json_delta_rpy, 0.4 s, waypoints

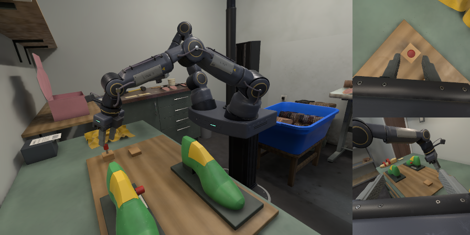R 370 -177 286, 58 81 -7, 81 -58 -10, 110. L 700 21 99, 23 -31 -92, -80 -60 0, 43. Base. Camera 771 672 356, -49 -81 -31, -84 54 -9

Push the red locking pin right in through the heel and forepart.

{"right": {"position": {"x": -0.1, "y": 0.0, "z": 0.1}, "rotation": {"roll": 0.0, "pitch": -0.1, "yaw": 0.0}}, "left": {"position": {"x": 6.8, "y": -9.1, "z": -26.8}, "rotation": {"roll": -0.3, "pitch": -0.1, "yaw": 0.4}, "grip": 0.25}, "base": {"forward": 0.0, "left": -0.1, "turn_left": 0.0}}
